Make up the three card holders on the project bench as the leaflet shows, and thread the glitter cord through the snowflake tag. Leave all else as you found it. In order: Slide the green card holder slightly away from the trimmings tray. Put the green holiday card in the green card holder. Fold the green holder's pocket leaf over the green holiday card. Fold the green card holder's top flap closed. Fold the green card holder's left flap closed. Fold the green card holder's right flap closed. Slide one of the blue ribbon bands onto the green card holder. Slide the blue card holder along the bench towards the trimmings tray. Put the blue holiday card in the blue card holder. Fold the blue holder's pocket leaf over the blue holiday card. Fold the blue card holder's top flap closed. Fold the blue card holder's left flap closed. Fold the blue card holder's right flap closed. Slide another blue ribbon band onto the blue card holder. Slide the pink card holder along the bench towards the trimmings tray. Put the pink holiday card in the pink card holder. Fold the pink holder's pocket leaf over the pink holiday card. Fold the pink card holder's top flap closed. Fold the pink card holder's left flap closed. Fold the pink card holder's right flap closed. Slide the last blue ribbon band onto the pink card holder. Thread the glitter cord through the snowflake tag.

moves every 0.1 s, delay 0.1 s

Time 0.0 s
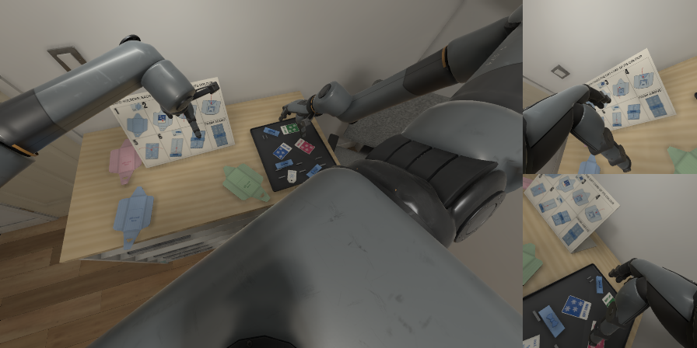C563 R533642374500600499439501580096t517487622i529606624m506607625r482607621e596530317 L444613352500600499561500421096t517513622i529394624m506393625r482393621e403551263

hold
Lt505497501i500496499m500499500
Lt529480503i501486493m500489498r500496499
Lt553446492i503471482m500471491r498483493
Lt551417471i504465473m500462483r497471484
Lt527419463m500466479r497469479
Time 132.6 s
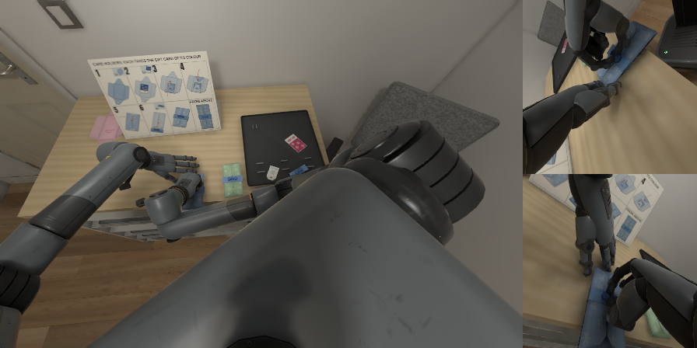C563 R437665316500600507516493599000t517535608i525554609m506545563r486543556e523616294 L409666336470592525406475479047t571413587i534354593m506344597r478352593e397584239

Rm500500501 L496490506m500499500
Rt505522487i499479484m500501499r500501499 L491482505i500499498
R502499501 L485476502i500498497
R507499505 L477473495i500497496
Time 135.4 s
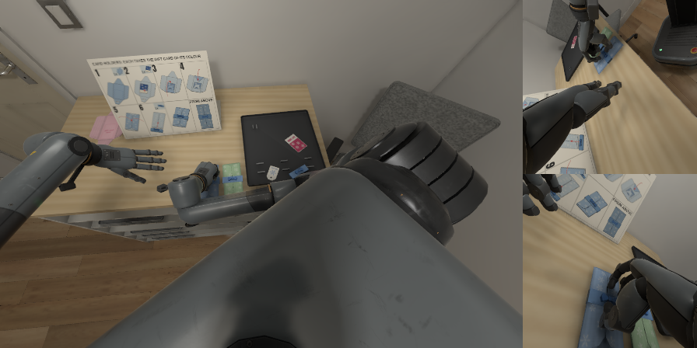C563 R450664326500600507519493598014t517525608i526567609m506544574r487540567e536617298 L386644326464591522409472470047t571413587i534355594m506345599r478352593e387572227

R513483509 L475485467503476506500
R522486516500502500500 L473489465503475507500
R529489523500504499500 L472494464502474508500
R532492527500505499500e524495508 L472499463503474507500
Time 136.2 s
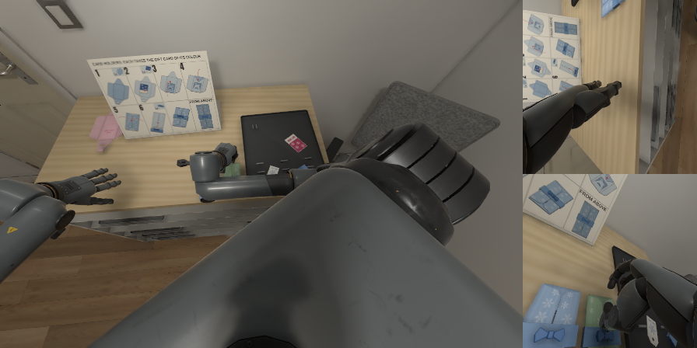C563 R468655341502600507528493596014t517525608i526567609m506544574r487540567e550615303 L362640294439579493462463415047t571413587i534355594m506345599r478352593e383567195

L487507476503485505500
L493504486502491503500
L497503494501496501500
hold
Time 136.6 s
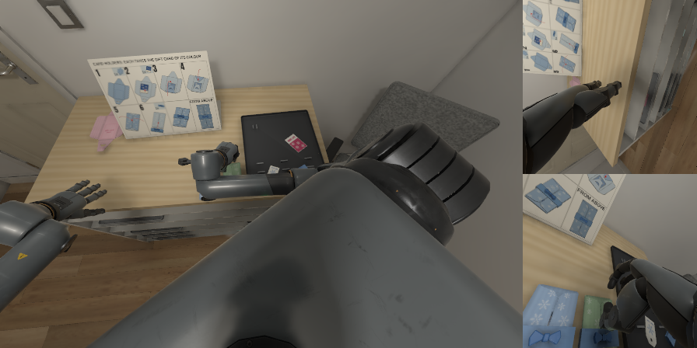C563 R469655341502600506528493596014t517525608i526567609m506544574r487540567e550614303 L357643284437576484482466408047t571413587i534355594m506345599r478352593e386568187

L500500500
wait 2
B500500505
B500500513
B500500525
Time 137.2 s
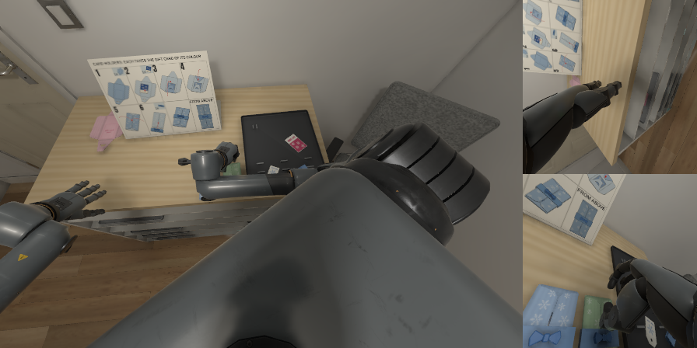C563 R469655341502600506528493596014t517525608i526567609m506544574r487540567e550614303 L357643284437576484482466408047t571413587i534355594m506345599r478352593e386568186

R499500499 L499500499 B500500535
L499500498500499500500 B500500543
L499500498 B500500550
R499500500 B500500557
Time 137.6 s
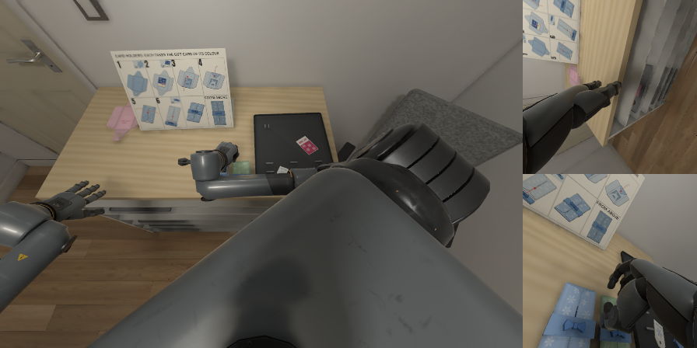C563 R469655341502600506528493596014t517525608i526567609m506544574r487540567e550614303 L357643284437576484483466408047t571413587i534355594m506345599r478352593e386568186

B500500563
L500500499 B500500569
B500500573
B500500577
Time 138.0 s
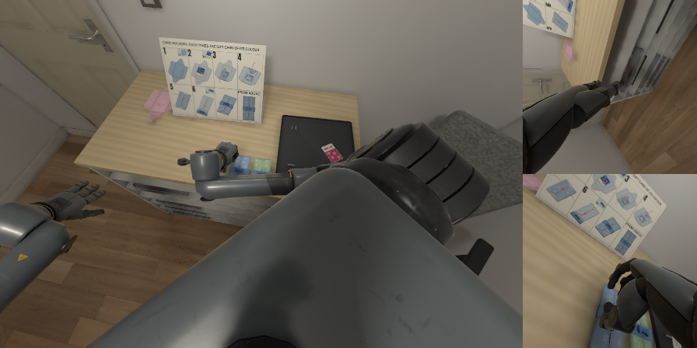C563 R468655341502600506528493596014t517525608i526567609m506544574r487540567e550614303 L357643284437576483483466408047t571413587i534355594m506345599r478352593e386568186

B500500580
B500500581
B500500580
B500500578
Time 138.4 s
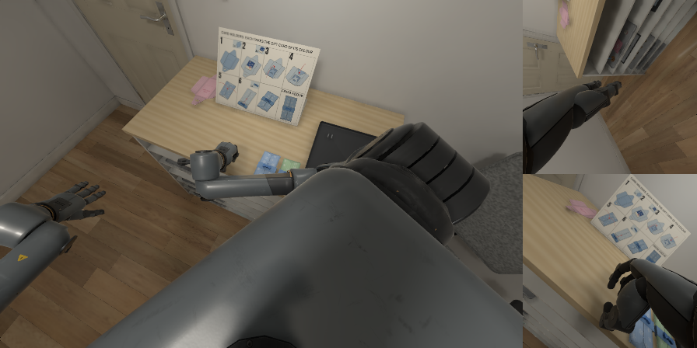C563 R468655341502600506528493596014t517525608i526567609m506544574r487540567e550614303 L357643284437576483483466408047t571413587i534355594m506345599r478352593e386568186

B500500576
B500500573
B500500568
B500500562
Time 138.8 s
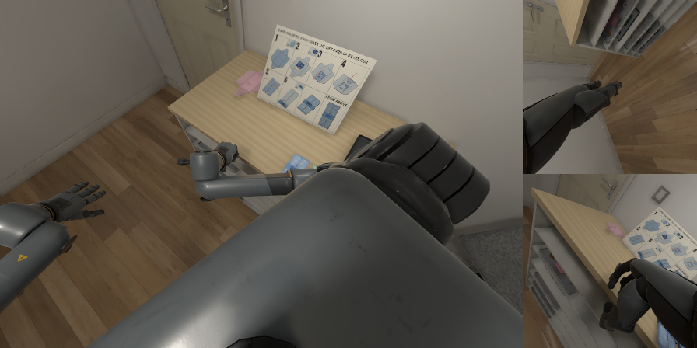C563 R468655341503600506528493596014t517525608i526567609m506544574r487540567e550614303 L357643284437576484483466408047t571413587i534355594m506345599r478352593e386568186

B500500554
B500500547
B500500539
R501500500 L501499501 B500500530
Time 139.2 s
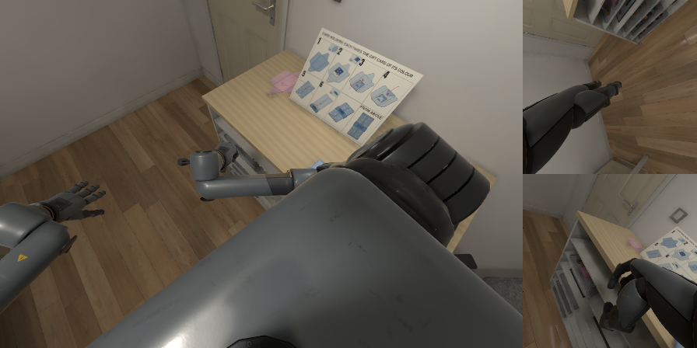C563 R468655341503600507528493596014t517525608i526567609m506544574r487540567e550614303 L357643284437576484483466408047t571413587i534355594m506345599r478352593e386568186

B500500520
L501500502 B500500511
R502500501 B502500503
B511500500
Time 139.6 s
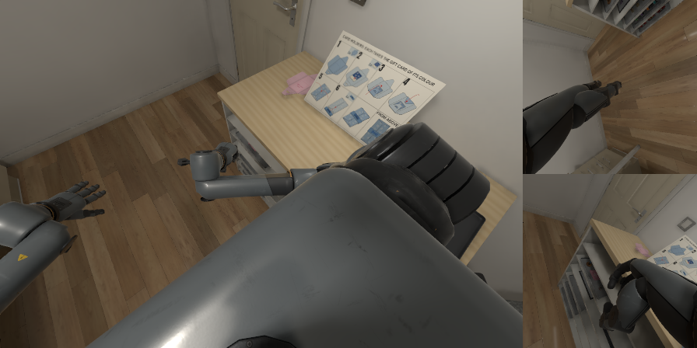C563 R468655341503600507528493596014t517525608i526567609m506544574r487540567e550614303 L357643284437576484483466408047t571413587i534355594m506345599r478352593e386568186

B524500499
B536500499
B546500499
B554500499
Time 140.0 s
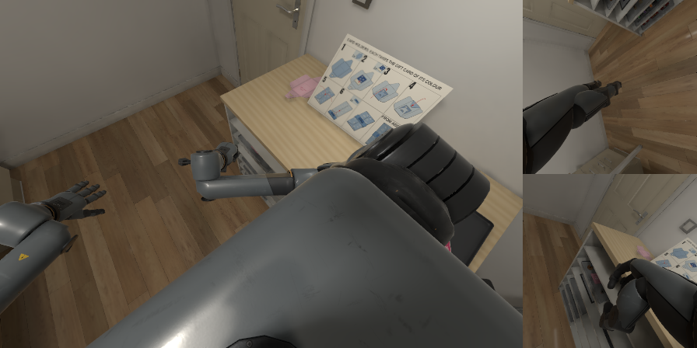C563 R468655342502600507528493596014t517525608i526567609m506544574r487540567e549615304 L357642285437576484483466407047t571413587i534355594m506345599r478352593e385569188

B559500499
B561500499
B561500500
B558500500
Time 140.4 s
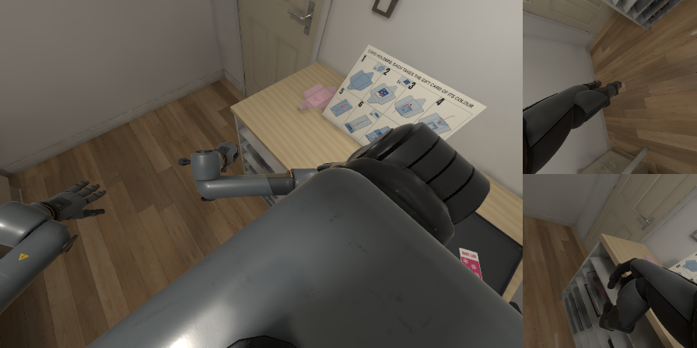C563 R469655341502600507528493596014t517525608i526567609m506544574r487540567e550614303 L357643284437576484483466408047t571413587i534355594m506345599r478352593e386569186

B551500500
B542500500
B531500500
B518500500
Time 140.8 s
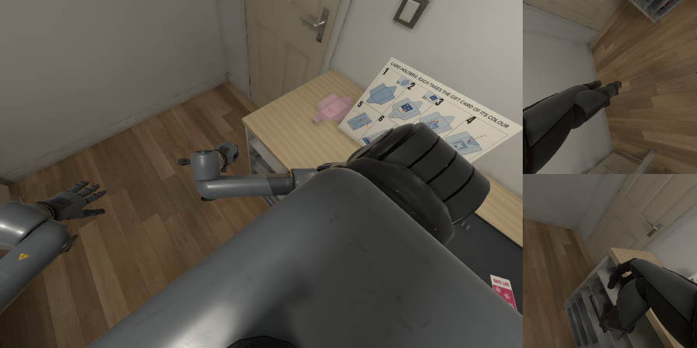C563 R469655340503600506528493596014t517525608i526567609m506544574r487540567e551614302 L357643284437576483483466408047t571413587i534355594m506345599r478352593e387568185

B506500499
B500500495
B499500489
B500500481
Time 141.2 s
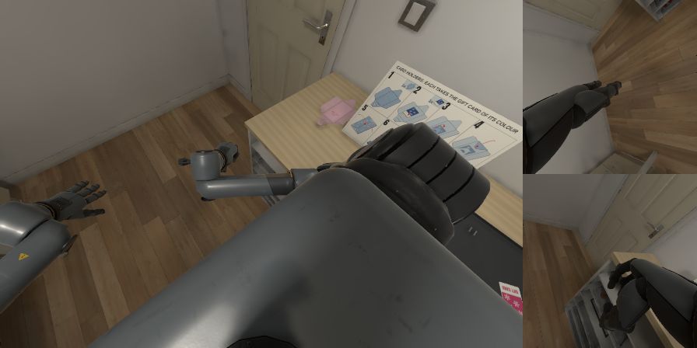C563 R469655341503600506528493596014t517525608i526567609m506544574r487540567e550614303 L357643284437576483483466408047t571413587i534355594m506345599r478352593e386569186

B500500473
L500501503500501500500 B500500466
R501500501 B500500461
B500500455
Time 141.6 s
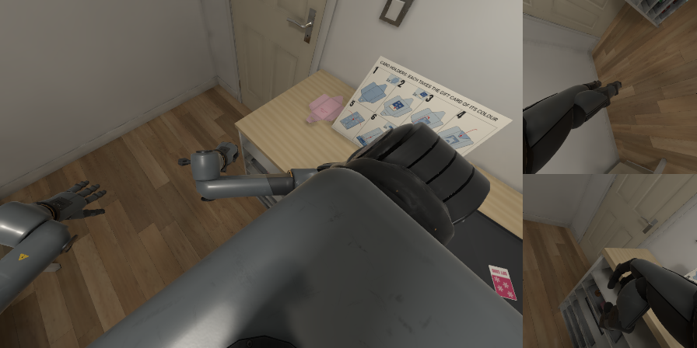C563 R469655341503600506528493596014t517525608i526567609m506544574r487540567e551614303 L357643284437576484482466408047t571413587i534355594m506345599r478352593e386569186

L501499500 B500500449
B500500444
B500500439
R501500501 B500500435
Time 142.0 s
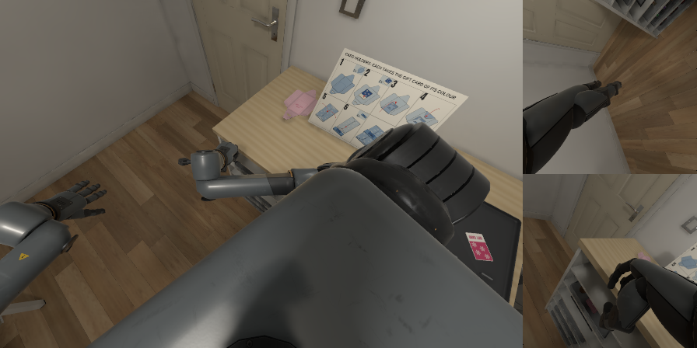C563 R469655341502600507528493596014t517525608i526567609m506544574r487540567e550614303 L357643285437576484482466408047t571413587i534355594m506345599r478352593e386569187

B500500430
L501499500 B500500426
B500500423
B500500421
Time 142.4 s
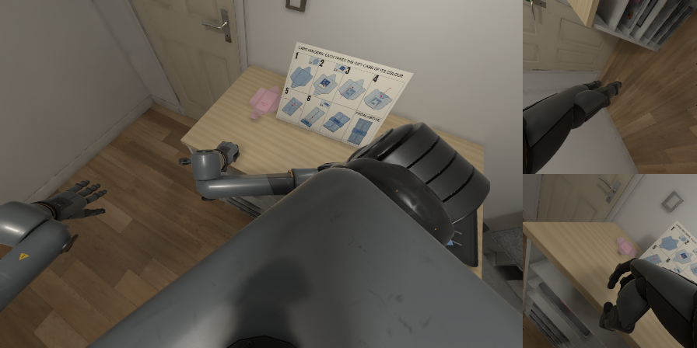C563 R469655341502600506528493596014t517525608i526567609m506544574r487540567e551614303 L357643285437576484482466408047t571413587i534355594m506345599r478352593e386569187

B500500418
B500500417
B500500416
R501500500 L501499501 B500500417
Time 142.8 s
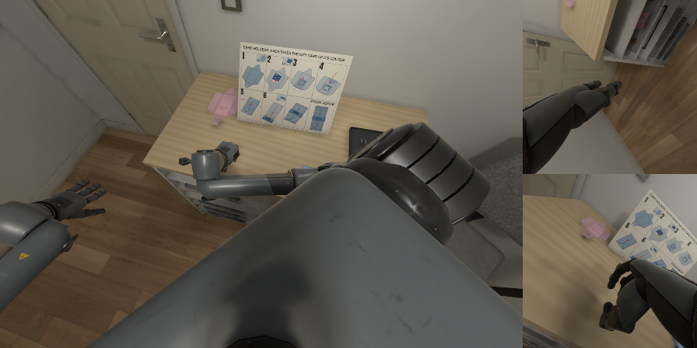C563 R469655341503600506528493596014t517525608i526567609m506544574r487540567e551614303 L357643285437576484482466408047t571413587i534355594m506345599r478352593e386569187

B500500416
B500500418
B500500420
L500500499 B500500422
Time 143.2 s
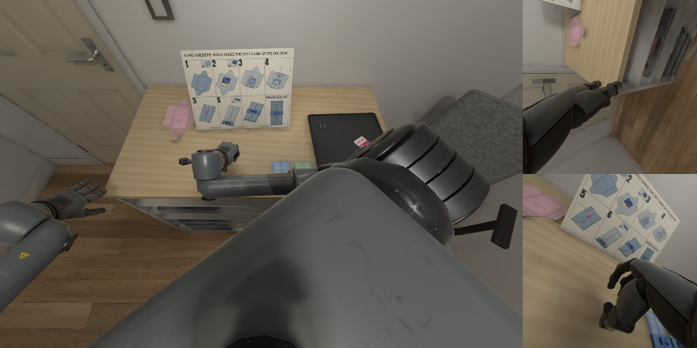C563 R469655341502600506528493596014t517525608i526567609m506544574r487540567e551614303 L357643285437576484482466408047t571413587i534355594m506345599r478352593e386569187

B500500425
B500500428
B500500433
B500500437
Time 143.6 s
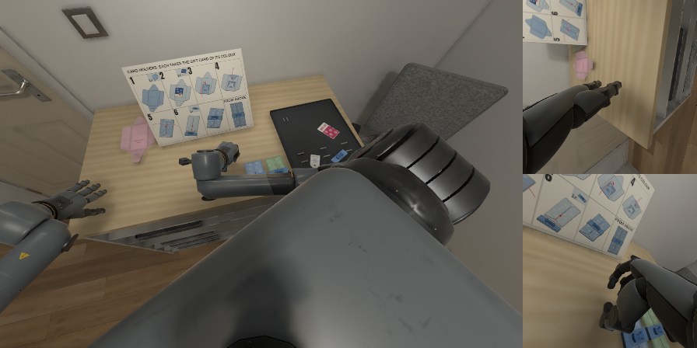C563 R469655341502600506528493596014t517525608i526567609m506544574r487540567e551614303 L357643285437576484482466408047t571413587i534355594m506345599r478352593e386569187

B500500442
R499500499 L500500499 B500500448
B500500453
B500500459
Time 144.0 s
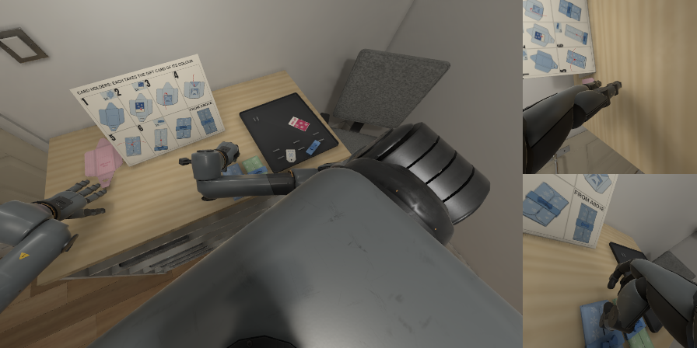C563 R469655341502600506528493596014t517525608i526567609m506544574r487540567e550614303 L357643285437576484482466408047t571413587i534355594m506345599r478352593e386569186

B500500466
L500500499 B500500473
B500500479
B500500486
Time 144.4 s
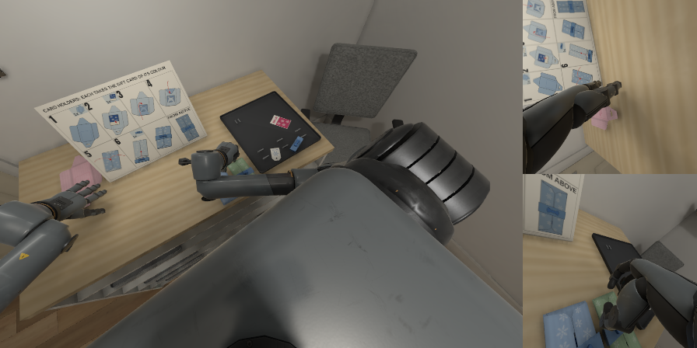C563 R469655341502600506528493596014t517525608i526567609m506544574r487540567e550614303 L357643285437576484482466408047t571413587i534355594m506345599r478352593e386569186

R499500499 L499499498 B500500493
hold
hold
hold
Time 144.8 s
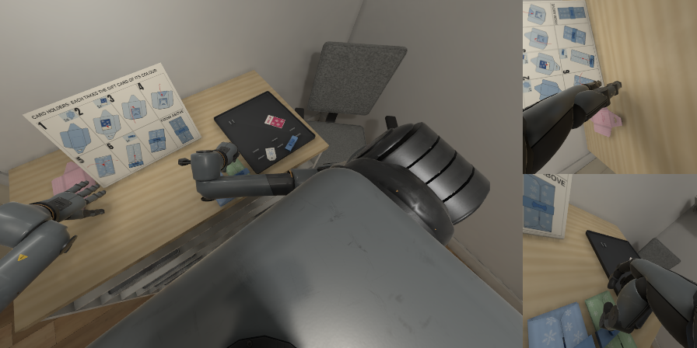C563 R469655341502600506528493596014t517525608i526567609m506544574r487540567e550614303 L357643284437576484482466408047t571413587i534355594m506345599r478352593e386568186

hold
L499500501
L493501502500496499500
L484503504499492497500
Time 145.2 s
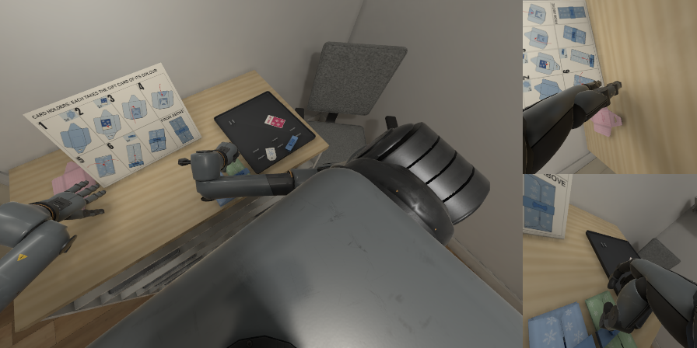C563 R469655341502600506528493596014t517525608i526567609m506544574r487540567e550614303 L356643284437576484483466408047t571413587i534355594m506345599r478352593e386568186

L471505508499486494500
L460506512499481492500
L454508517499478490500
L453510520500477488500
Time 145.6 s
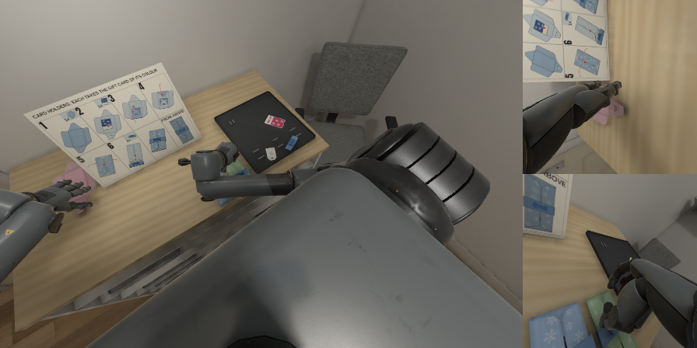C563 R469655341502600507528493596014t517525608i526567609m506544574r487540567e550614303 L342645288451581469502465406047t571413587i534355594m506345599r478352593e385572195

L461512522501481488500
R501500500 L470514520502485489500
L481515514502490493500
L490515507501494497500
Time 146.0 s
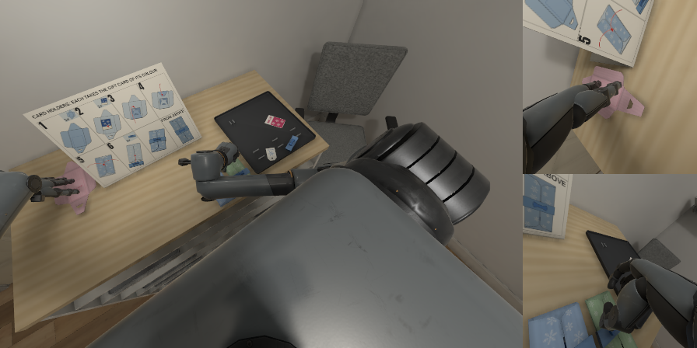C563 R469655341502600506528493596014t517525608i526567609m506544574r487540567e550614303 L328652296476588459521464409047t571413587i534355594m506345599r478352593e386576218

L496512502501498499500
L499508501
L499504500
R499500500
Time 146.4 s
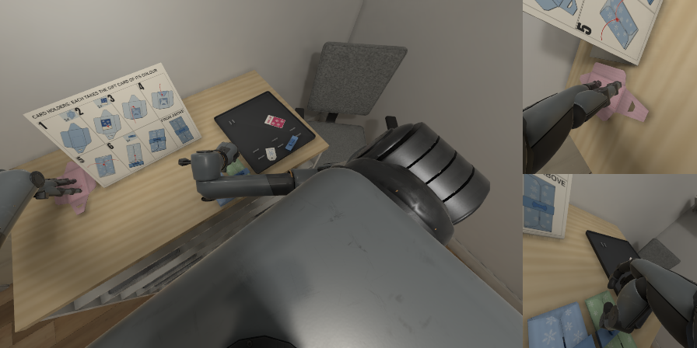C563 R469655341502600507528493596014t517525608i526567609m506544574r487540567e550614303 L326656297479589459523464410047t571413587i534355594m506345599r478352593e389578225

hold
hold
hold
L500502498
L499504497
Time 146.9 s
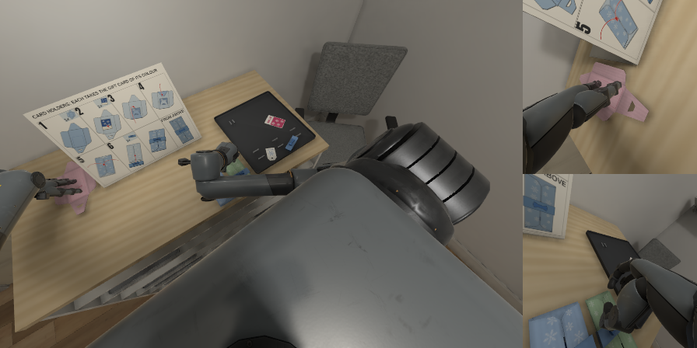C563 R469655341502600506528493596014t517525608i526567609m506544574r487540567e550615303 L326657297479589459523464410047t571413587i534355594m506345599r478352593e389578225

L498505497
L499505498
L500505498
L500505498
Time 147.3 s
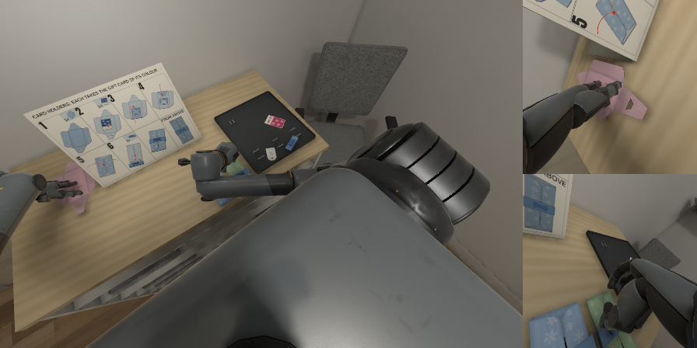C563 R469655341502600506528493596014t517525608i526567609m506544574r487540567e550615303 L325659296479589459523464410047t571413587i534355594m506345599r478352593e389579225

L500505499
L500505500
L500505500500499500500
L500506500
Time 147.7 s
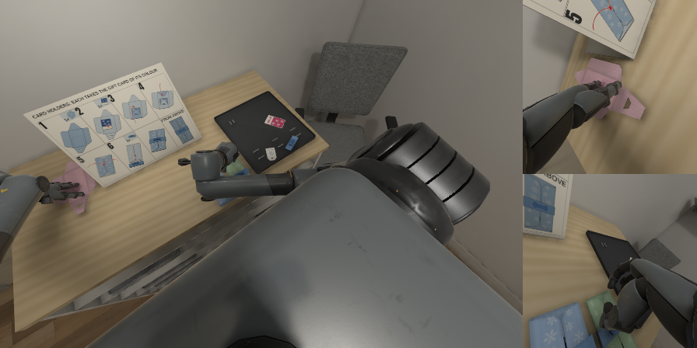C563 R469655341502600506528493596014t517525608i526567609m506544574r487540567e550615303 L325661296479589459524464410047t571413587i534355594m506345599r478352593e390580226

L500506500
L500505500
L500499500i500499498m500498497
hold
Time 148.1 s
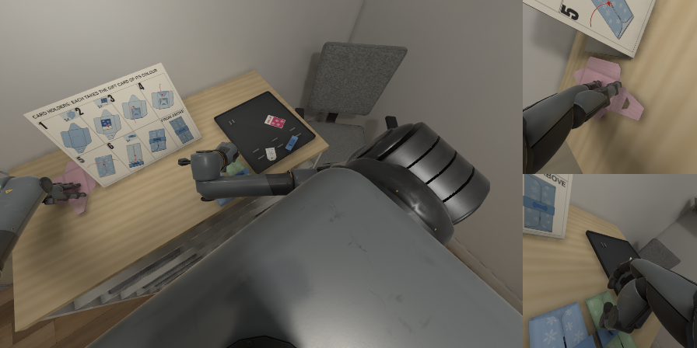C563 R468655341502600507528493596014t517525608i526567609m506544574r487540567e550615303 L325663296479589460524465410047t571413587i534355593m506344599r478352593e390581228

L500500500m500499498
Li500497496
Lm500498497
Li500497495m500497495
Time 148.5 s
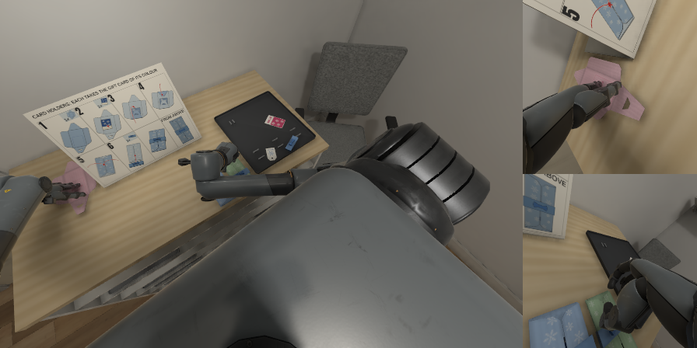C563 R469655341502600506528493596014t517525608i526567609m506544574r487540567e550615303 L325662296479589460524465410046t571413587i534355594m506345600r478352593e390581227

L500501500i500500499
L500502500i500501501m500497495
L500502500m500496494
hold
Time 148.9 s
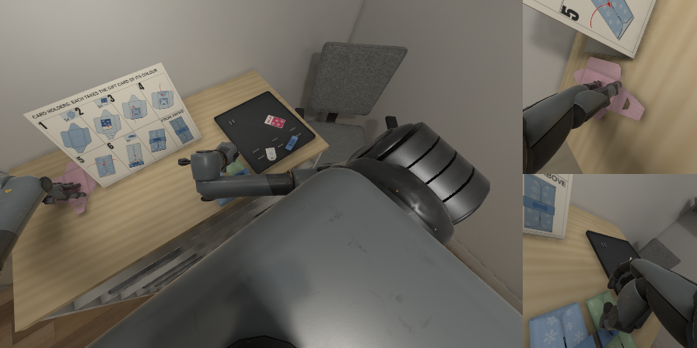C563 R469655341502600506528493596014t517525608i526567609m506544574r487540567e550614303 L325663296479589460524465410046t571413587i534355594m506345599r478352593e391581227

L500502500i500498498m500496494
Li500498497m500499498
Li500498497m500501501
Li500499498
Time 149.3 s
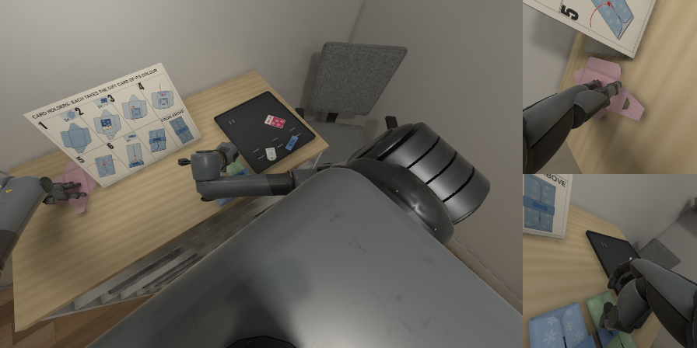C563 R469655341502600506528493596014t517525608i526567609m506544574r487540567e550614303 L325663296479589460524465410048t571413587i534354592m506343596r478352593e391581228

L501501499
L502501495
L505502491i500501501m500499498
L509502485
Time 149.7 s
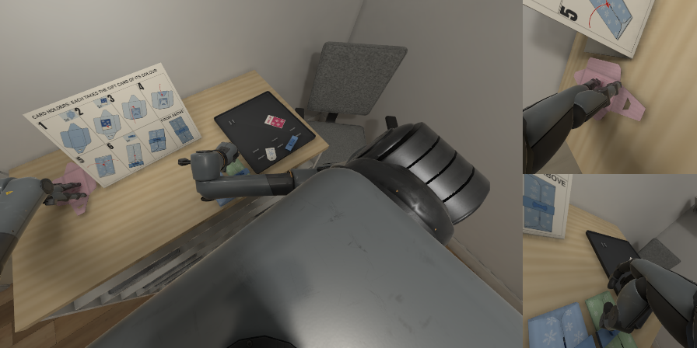C563 R469655341502600506528493596014t517525608i526567609m506544574r487540567e550614303 L326663295479589460524465410048t571413587i534353591m506344598r478352593e390581226

L512502479i500501502m500499497
L516502473m500499497
L519502469m500499497
L522502465m500499497
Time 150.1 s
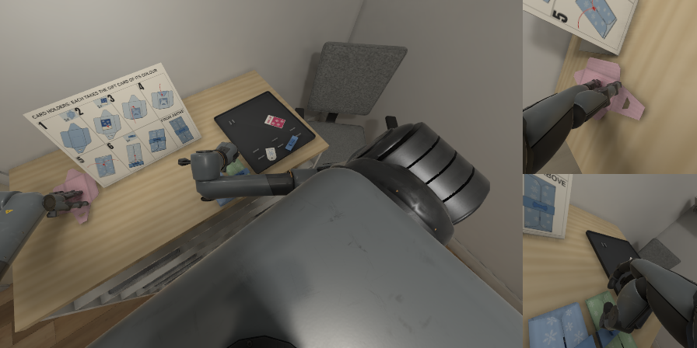C563 R469655341502600506528493596014t517525608i526567609m506544574r487540567e550614303 L332663286479589460524466409048t571413587i534353592m506344598r478352593e388582212

L523502463m500499496
L524502463498501499500i500501502
L525502464m500499496
L529502468i500502503m500499498e503485466
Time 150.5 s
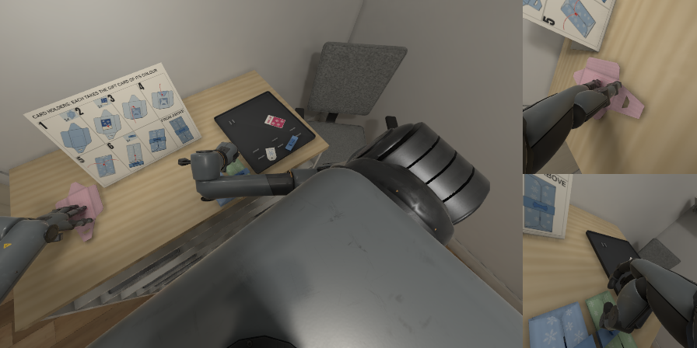C563 R469655341502600506528493596014t517525608i526567609m506544574r487540567e550615303 L342663271479589460523465409048t571413587i534353591m506343594r478352593e388579193

L532501473m500502504
L536502480m500503506
L540502489m500502504
L543502497i500502502m500501503
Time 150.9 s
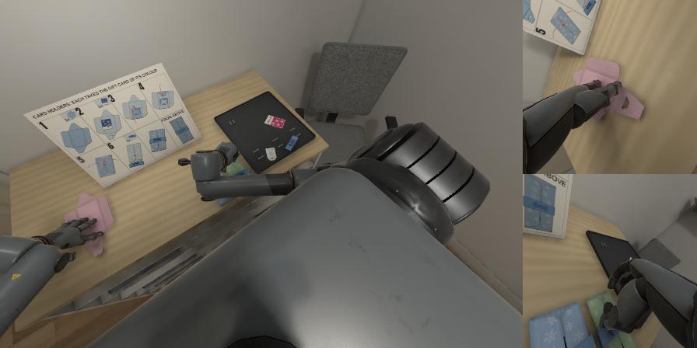C563 R469655341502600506528493596014t517525608i526567609m506544574r487540567e550615303 L356663261479589461524466409048t571413587i534353592m506343596r478352593e390574180

L544502501m500500501
L544502504i500502502
L544502505
L544502505
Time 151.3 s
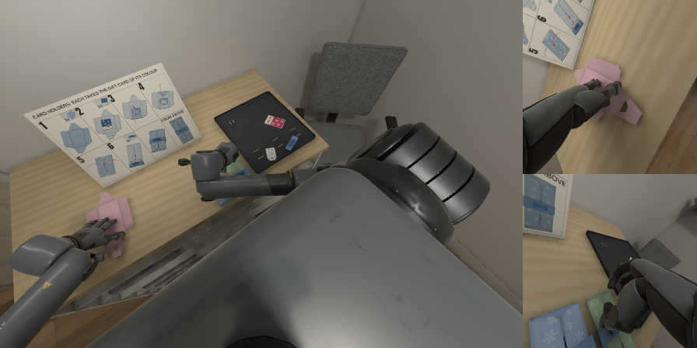C563 R469655341502600506528493596014t517525608i526567609m506544574r487540567e550615303 L375663262479589461524466409048t571413587i534354592m506343597r478352593e393576176

L545503505
L545503505
L544502505m500501501
L544502505
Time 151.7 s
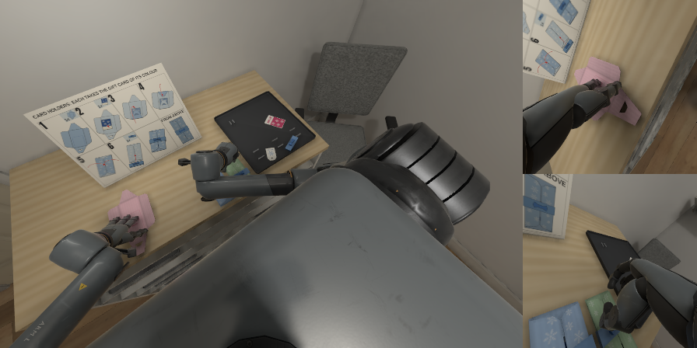C563 R469655341502600507528493596014t517525608i526567609m506544574r487540567e550615303 L393663264479590461524466409048t571413587i534354592m506343597r478352593e396582176

L545502505e507519511
L545503505i500501502m500499499e508520513
L543503505m500498498e510521514
L542502505
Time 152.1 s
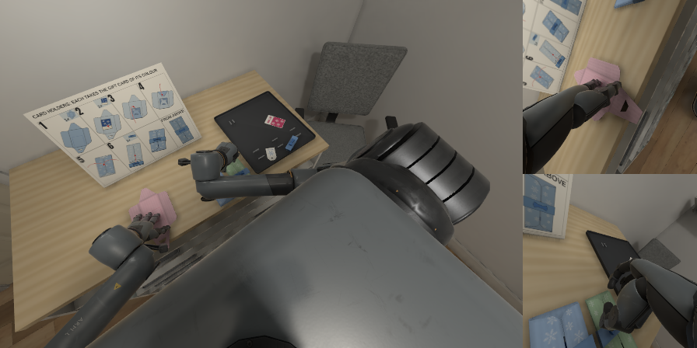C563 R469655341502600507528493596014t517525608i526567609m506544574r487540567e550615303 L412663267479590461524466409048t571413587i534354592m506344597r478352593e399590180

L538502505m500501500
L533502504m500501500
L526502502m500500499
L519503501m500500498
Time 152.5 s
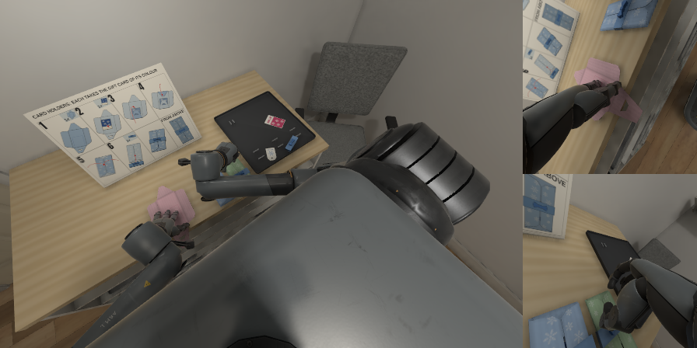C563 R469655341502600507528493596014t517525608i526567609m506544574r487540567e550615303 L427663269479590461524466409047t571413587i534354593m506344598r478352593e404598184

L512503501m500500498
L506503500m500499497
Li500501501m500498495
Lm500498494
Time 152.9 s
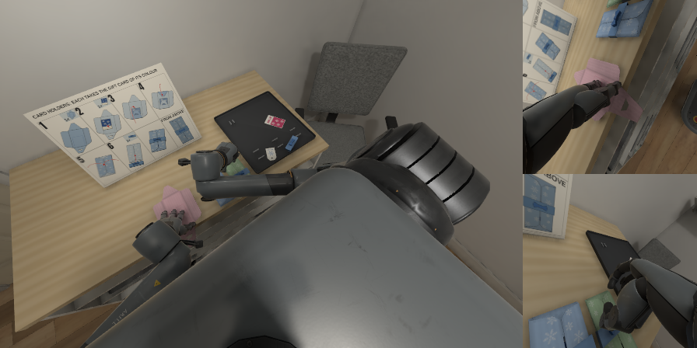C563 R469655341502600507528493596014t517525608i526567609m506544574r487540567e550615303 L431663269479590461524466409047t571413587i534354593m506344598r478352593e407601186

Lm500497493
R501500501 L501502499m500498494
R506498505500501500500 L501500500m500498497
R514496511500502500500 L500497500m500503505
